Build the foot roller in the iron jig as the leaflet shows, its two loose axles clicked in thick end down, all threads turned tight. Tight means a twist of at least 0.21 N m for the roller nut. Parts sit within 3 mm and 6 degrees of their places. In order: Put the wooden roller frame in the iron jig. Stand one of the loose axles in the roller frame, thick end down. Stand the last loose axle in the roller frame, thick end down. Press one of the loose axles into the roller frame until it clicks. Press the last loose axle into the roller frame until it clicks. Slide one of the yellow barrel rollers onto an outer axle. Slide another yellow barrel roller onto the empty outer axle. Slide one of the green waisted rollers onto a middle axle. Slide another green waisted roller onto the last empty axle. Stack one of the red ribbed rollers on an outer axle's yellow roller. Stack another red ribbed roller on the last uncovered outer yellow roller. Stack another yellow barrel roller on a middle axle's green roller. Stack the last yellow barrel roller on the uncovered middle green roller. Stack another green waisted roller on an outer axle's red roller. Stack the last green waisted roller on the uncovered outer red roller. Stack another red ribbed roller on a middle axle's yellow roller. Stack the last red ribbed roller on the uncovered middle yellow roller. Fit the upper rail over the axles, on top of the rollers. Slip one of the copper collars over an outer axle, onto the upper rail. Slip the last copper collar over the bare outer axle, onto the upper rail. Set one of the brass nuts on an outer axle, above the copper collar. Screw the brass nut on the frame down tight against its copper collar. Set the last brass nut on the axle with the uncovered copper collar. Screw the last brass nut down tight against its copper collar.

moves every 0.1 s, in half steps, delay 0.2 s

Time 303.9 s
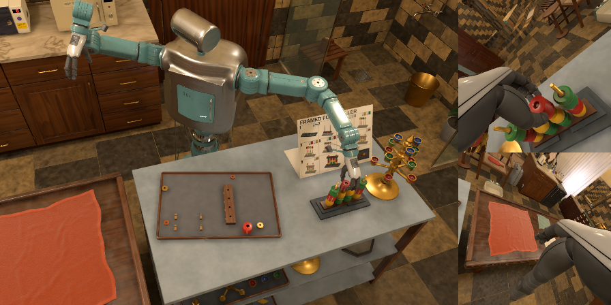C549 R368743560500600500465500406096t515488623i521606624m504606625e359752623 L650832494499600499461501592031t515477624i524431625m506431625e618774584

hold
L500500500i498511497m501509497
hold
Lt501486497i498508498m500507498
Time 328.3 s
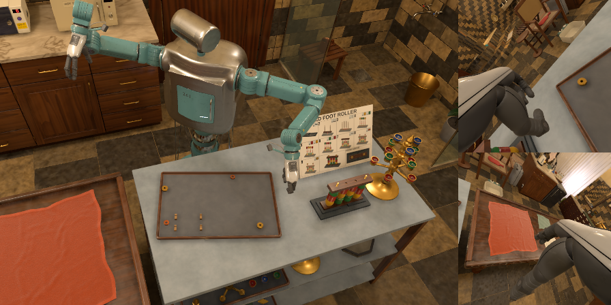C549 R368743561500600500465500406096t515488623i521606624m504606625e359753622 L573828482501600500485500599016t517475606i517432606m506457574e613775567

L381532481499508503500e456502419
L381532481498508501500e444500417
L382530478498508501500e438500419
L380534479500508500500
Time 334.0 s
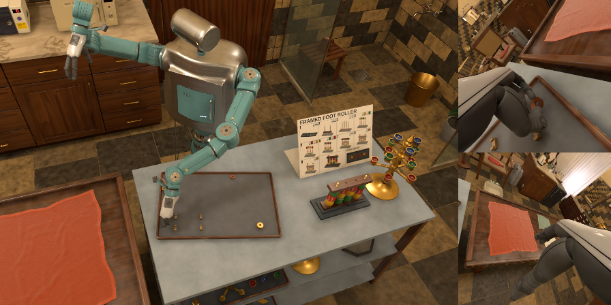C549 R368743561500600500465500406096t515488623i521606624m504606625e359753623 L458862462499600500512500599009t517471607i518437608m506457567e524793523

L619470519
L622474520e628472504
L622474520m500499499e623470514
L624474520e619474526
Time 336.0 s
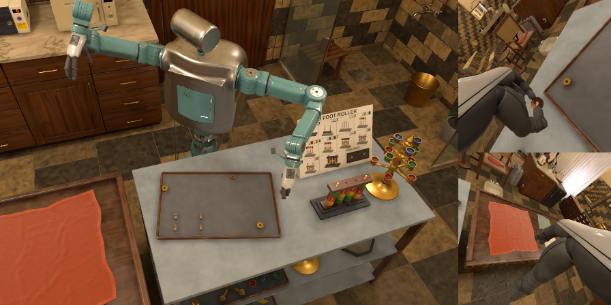C549 R368743561500600500465500406096t515488623i521606624m504606625e359753622 L586832482499600500512500599009t517471607i518437608m506456563e616776575

L622474520
L620474518
L620474518
L619474519
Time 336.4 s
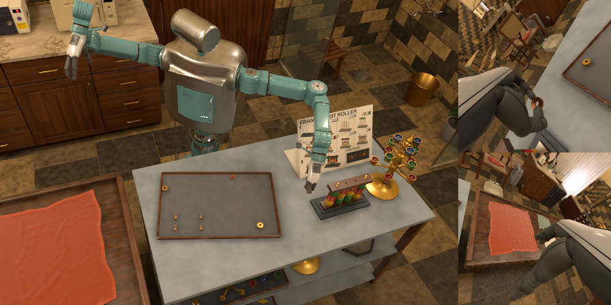C549 R368743561500600500465500406096t515488623i521606624m504606625e359753622 L612826486499600500512500599009t517471607i518437608m506456563e617776582

L610478518
L583490512
L550502507
L524506503
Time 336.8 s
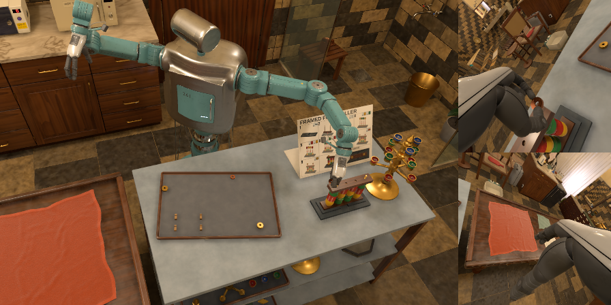C549 R368743561500600500465500406096t515488623i521606624m504606625e359753622 L638821490499600500512500599009t517471607i518437608m506456563e617776579

hold
hold
hold
hold
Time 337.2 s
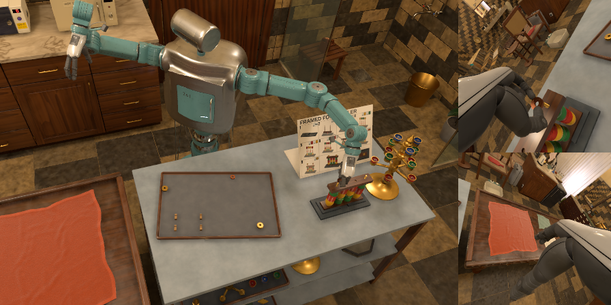C549 R368743561500600500465500406096t515488623i521606624m504606625e359753622 L641822490499600500512500599009t517471607i518437608m506456563e616776578

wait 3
L497506499507500503500
L496510498512502504500
L496514493515502504500
L497518495515500504500
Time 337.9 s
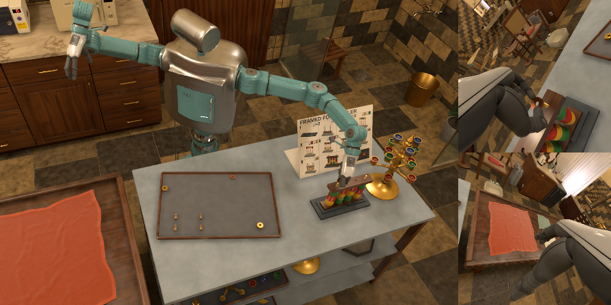C549 R368743561500600500465500406096t515488623i521606624m504606625e359753622 L641823491498600503512497599009t517471607i518437608m506456563e616776576

L496518498
L498518501
L501518502
L500520500
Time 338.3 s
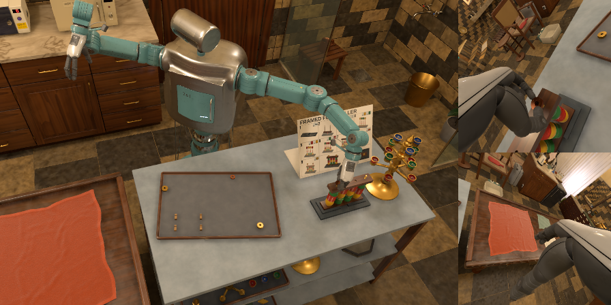C549 R368743560500600500465500406096t515488623i521606624m504606625e359753622 L640826490496599511513490599009t517471607i518437608m506456563e615776571

L500514500
hold
hold
hold
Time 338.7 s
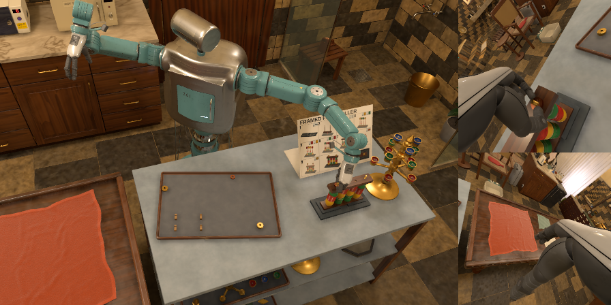C549 R368743561500600500465500406096t515488623i521606624m504606625e359753622 L640830490496599511513490599009t517471607i518437608m506456563e615776571

L500500500t500494497i501506497
L499498498t500498499i500502499
Lt500501500i500499500
Lt500502500
L500498500t500503500i500498500
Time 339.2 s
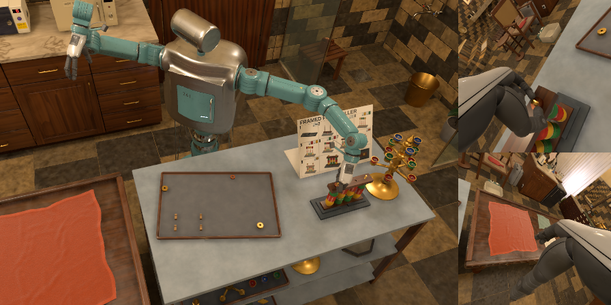C549 R368743561500600500465500406096t515488623i521606624m504606625e359753622 L640829490496599511513490599010t517471607i518437608m506456563e615776571

L500494500t500503500i500497500
L500488500t499506501i499492500m500501505
L500482500t499505500m500500506
L498468501m500500506
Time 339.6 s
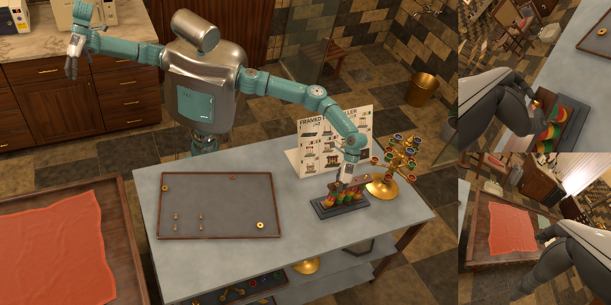C549 R368743561500600500465500406096t515488623i521606624m504606625e359753622 L640828490496599511513490599015t517475607i518433608m506456564e615776571

L487462506500504500500t500501499m500500506
L447480518500518500500m500500505e513508537
L407506531497532499500m500500504e516516559
L387524537497538499500
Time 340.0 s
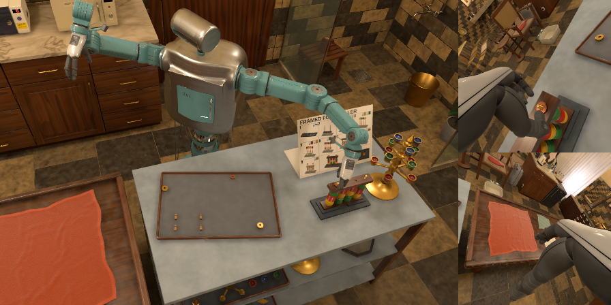C549 R368743560500600500465500406096t515488623i521606624m504606625e359752622 L632823493498599511521490597021t517478607i517428608m506456572e616776575

L382534540498540501500m500500501
L381538541497540502500
L380536540497540502500
L381536541497542502500e502510521
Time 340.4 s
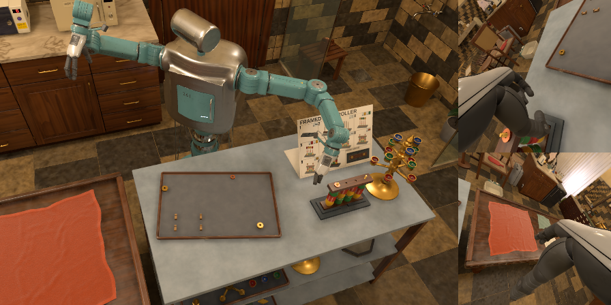C549 R368743560500600500465500406096t515488623i521606624m504606625e359752622 L608829501501600508548492587021t517478607i517428608m506456574e618778587

L382538540497542502500e501510512
L381538538497540502500e501506504
L382536540498540504500e499502491
L382536540498540504500e499500484
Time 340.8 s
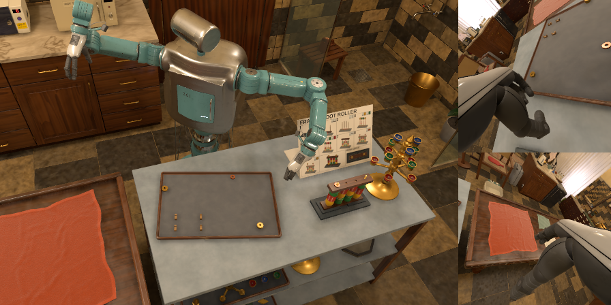C549 R368743561500600500465500406096t515488623i521606624m504606625e359752623 L586836508503600505569494572021t517478607i517428608m506456574e618779590

L382538540497540502500e497498471
L382536540497540502500e495496457
L382534540498540504500e494494444
L382536540498540504500e486494432
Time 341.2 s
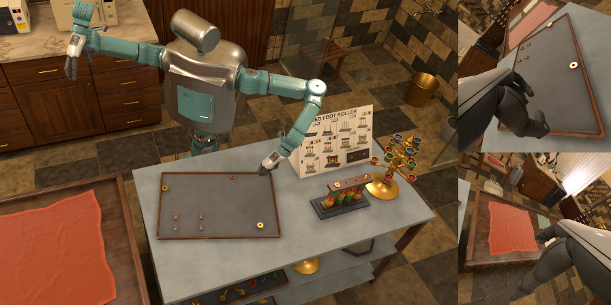C549 R368743561500600500465500406096t515488623i521606624m504606625e359753622 L557845518503600502589497545021t517478607i517428608m506456574e617779584

L386540538498540504500e480498420
L400554533498534504500
L418568528499528503500
L449566517499518503500
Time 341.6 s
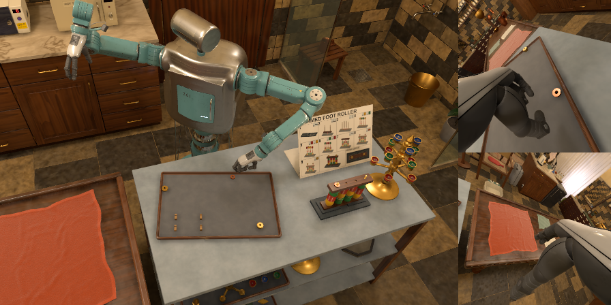C549 R368743561500600500465500406096t515488623i521606624m504606625e359753622 L536853525501600500598499522021t517478607i517428608m506456574e613778567

L478552507
L497530502
L501510502
hold
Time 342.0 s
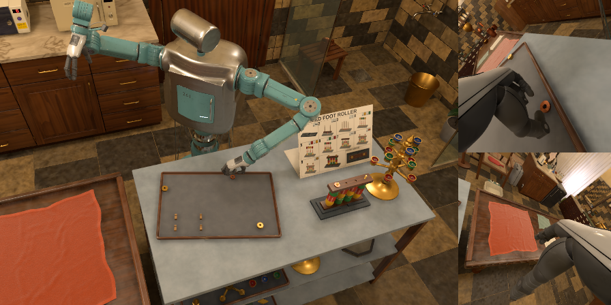C549 R368743561500600500465500406096t515488623i521606624m504606625e359753622 L530864527500600500599500514021t517478607i517428608m506456574e608780557

hold
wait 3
L501498497
hold
hold
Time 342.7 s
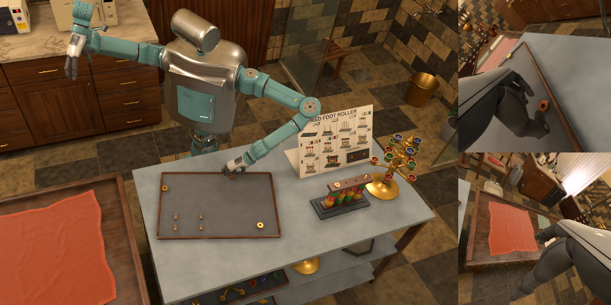C549 R368743561500600500465500406096t515488623i521606624m504606625e359753622 L530864527500600500599500514021t517478607i517428608m506456574e608780557

hold
L498514501
L497528502
L497534502
L496532501
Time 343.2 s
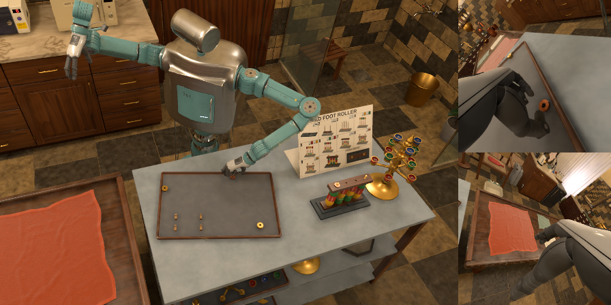C549 R368743561500600500465500406096t515488623i521606624m504606625e359753622 L529866527500600500599500514021t517478607i517428608m506456574e607780556

L497520502
hold
hold
Lt501495500i501504501
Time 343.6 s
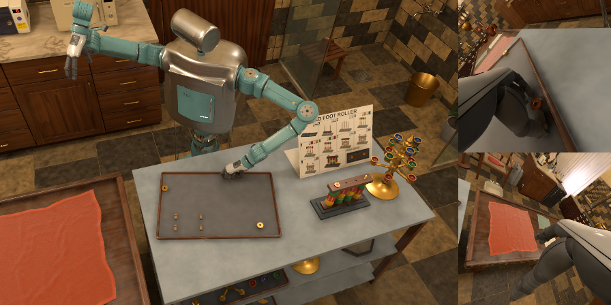C549 R368743561500600500465500406096t515488623i521606624m504606625e359753622 L529871527500600500599500514021t517478606i517429607m506456574e606782553

hold
Li501505501
Lt500497500i500505500
Li500505500
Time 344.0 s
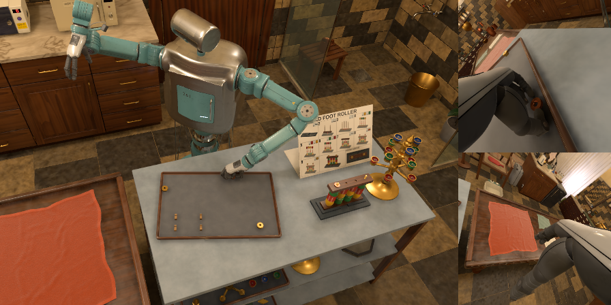C549 R368743561500600500465500406096t515488623i521606624m504606625e359753622 L528871527500600500599501514014t517474606i518433607m506456574e606782553

Li500505500
Lt500498500i500504501
Lt500500499i500501500
Lt500497499i500502499m500500498
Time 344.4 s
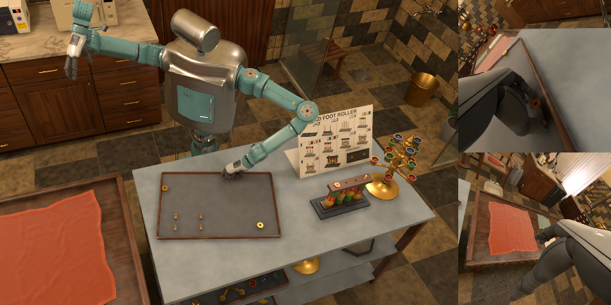C549 R368743561500600500465500406096t515488623i521606624m504606625e359753622 L528871527500600500599500514011t517473606i518437607m506456574e606782553

Lt501495497i501505497m500500497
L503500501t501494498m500500497
L503492501t501494498i501507498m500500497
L500484500m500500497
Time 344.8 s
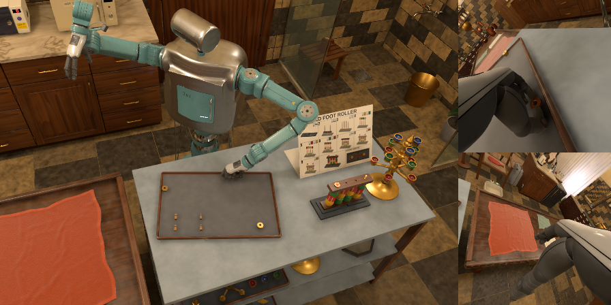C549 R368743561500600500465500406096t515488623i521606624m504606625e359753622 L529871527500600500599500514010t518471606i518437607m506456571e606782553

L500480500t500494498i501508498m500500497
L500472500t500496498i501506498m500500497
L500460500t500498499i501504499m500500497
L504444499i501504498m500500497
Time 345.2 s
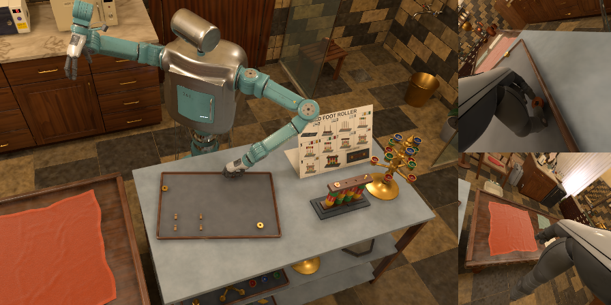C549 R368743561500600500465500406096t515488623i521606624m504606625e359753622 L529866527500600500599500514009t518471607i518437608m506456567e607781556

L511424495500496500500m500499498
L537422487500484500500
L573432475500470500500
L598442466500458500500t500497498i501505498m500500499
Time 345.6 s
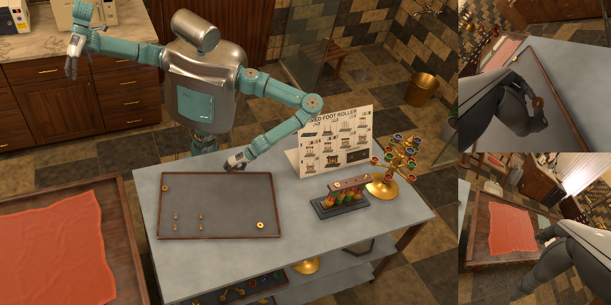C549 R368743560500600500465500406096t515488623i521606624m504606625e359753622 L532852526500600500598500519010t518471607i518437608m506455565e612778565

L607448462500454500500t500496497i501506497
L611452462500454500500t500495497e515504584
L611452462502454499500i501507497m500500499e510508573
L610452463502454499500t499494496i501508496
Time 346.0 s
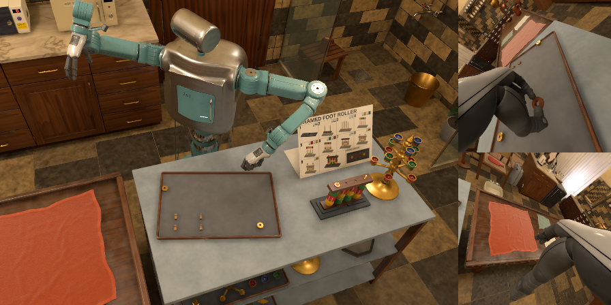C549 R368743561500600500465500406096t515488623i521606624m504606625e359753622 L555840518500600499587501550010t518471607i518437608m506455564e618777585

L611452464500452500500
L614456465500452500500
L616460468500452500500t500494497e499498524
L616464473501452497500e499502517
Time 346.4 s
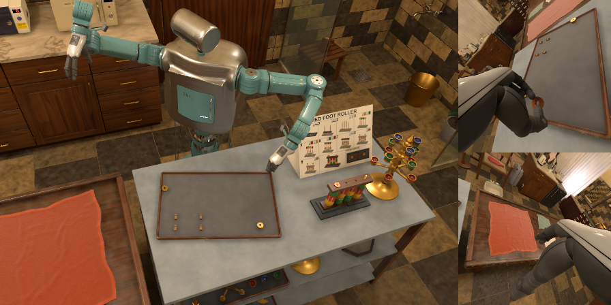C549 R368743561500600500465500406096t515488623i521606624m504606625e359753622 L579830511499600500564501577009t517471607i518437608m506455563e618777595

L618468474501450497500e500498514
L621472479499450498500e499496510
L623478483499450498500e499494503
L623482485500450500500e500494500
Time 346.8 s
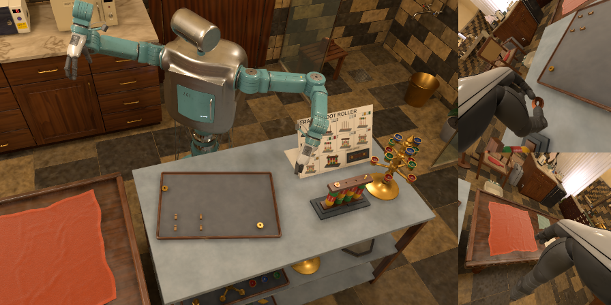C549 R368743561500600500465500406096t515488623i521606624m504606625e359752623 L604823505499600500532500595009t517471607i518437608m506455563e618777599

L623488490500448500500e501492494
L625492493499448498500e501492490
L628496496501450497500e501494480
L626500498501450497500e501494473
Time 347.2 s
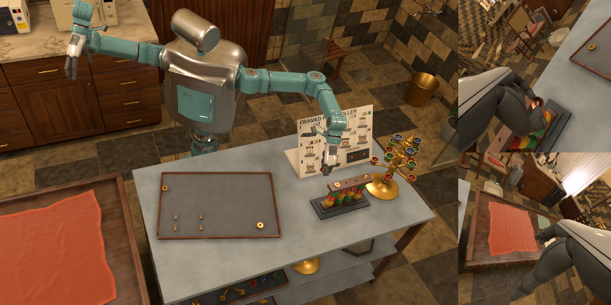C549 R368743561500600500465500406096t515488623i521606624m504606625e359752623 L631820503498600500494500600009t517471607i518437608m506455563e618776598

L624502499501450497500e500494464
L624502499501450497500
L623500497501450497500
L604504498501458497500
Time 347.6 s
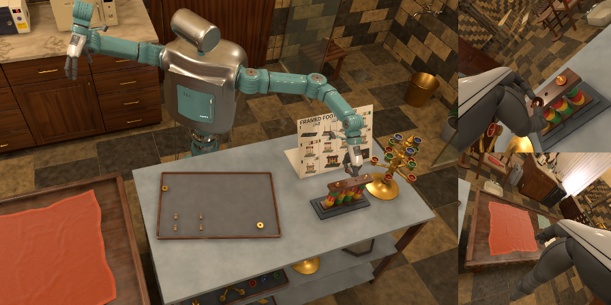C549 R368743561500600500465500406096t515488623i521606624m504606625e359753622 L658820503499600500458499591009t517471607i518437608m506455563e618775590

L569514499501472497500
L535514498501486497500
L513508498501494497500
L503502498t500496497i501506497m500499499
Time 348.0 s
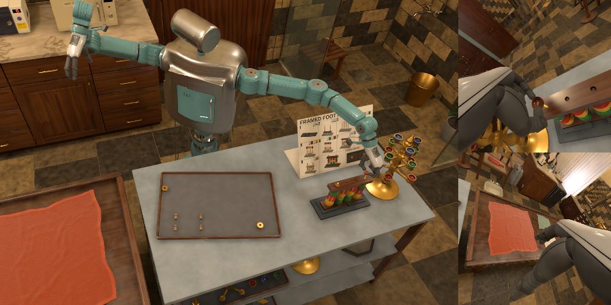C549 R368743560500600500465500406096t515488623i521606624m504606625e359753622 L674822503499600500439499579009t517471607i518437608m506455563e617774579

Lt500498498i501504498
L499500498499500498500m500500501
hold
Lm500501502
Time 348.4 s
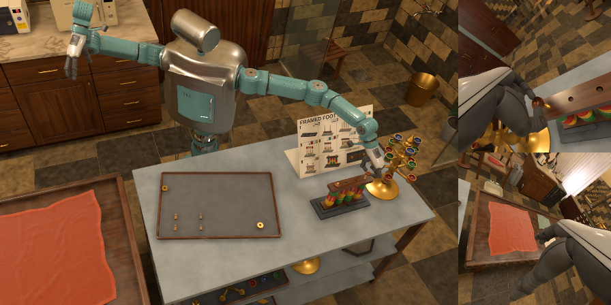C549 R368743561500600500465500406096t515488623i521606624m504606625e359753622 L675822503500600500438500579010t518471607i518437608m506455563e617774579

hold
L499502498503500501500
L498506497511500502500
L497512495516500502500
L497516495516500502500
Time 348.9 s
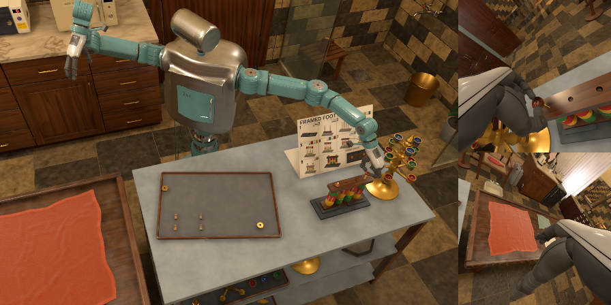C549 R368743561500600500465500406096t515488623i521606624m504606625e359753622 L675823503499600503438497579009t518471607i518437608m506456565e616774577

L499516498511500502500
L500516500
L500518500
L500520500
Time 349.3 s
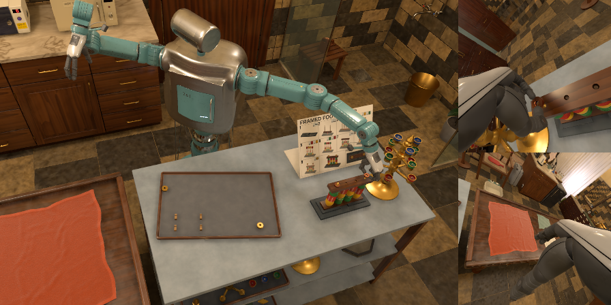C549 R368743560500600500465500406096t515488623i521606624m504606625e359753622 L674826502498599511438490578009t518471607i518437608m506456565e615775571

L500516500
L500508500
L500502500
hold
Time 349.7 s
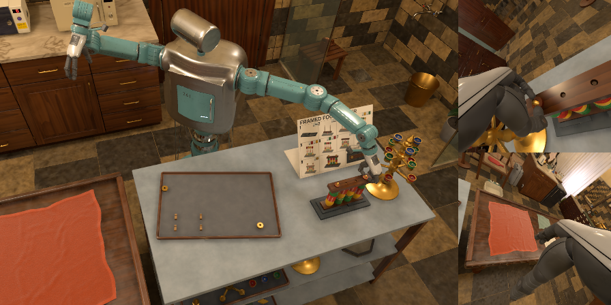C549 R368743560500600500465500406096t515488623i521606624m504606625e359753622 L674829503498599511438490578009t518471607i518437608m506456565e615775571

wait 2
Lt499499499i500503498
L500498500i500501500
Lt500501500i500499500
Lt500502500
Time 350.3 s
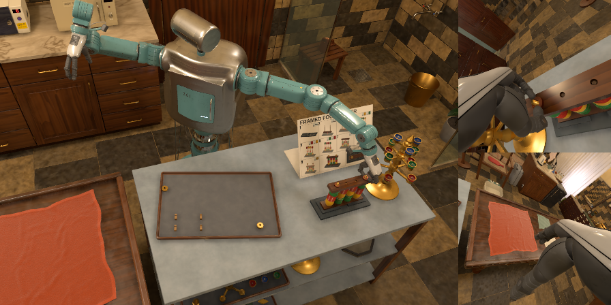C549 R368743561500600500465500406096t515488623i521606624m504606625e359753622 L674829503498599511438490578010t517471607i518437608m506456565e615775571

L500498500t500503500i500498500
L500494500t500503500i500497500
L500488500t499506501i499492500m500501504
L500482500t499505500m500500506
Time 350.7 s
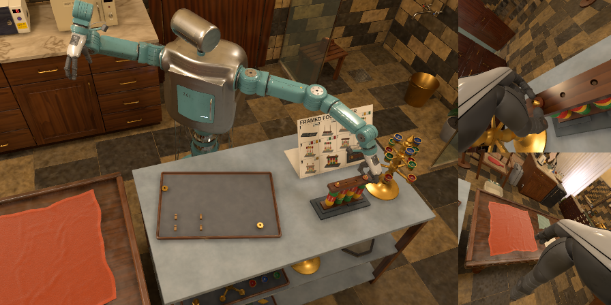C549 R368743561500600500465500406096t515488623i521606624m504606625e359753622 L674828503498599511438490578014t517474607i518434608m506456565e615775571

L501474502m500500506
L500462500t500501499m500500506
L500438500
L499418498
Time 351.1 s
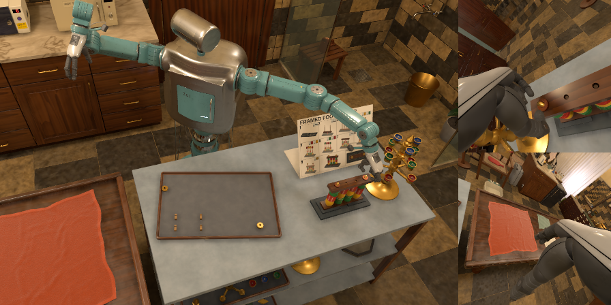C549 R368743561500600500465500406096t515488623i521606624m504606625e359753622 L674821503498599511438490578021t517478607i517428608m506456572e615774571

L500428500m500500501
L500454500
L500478500
hold
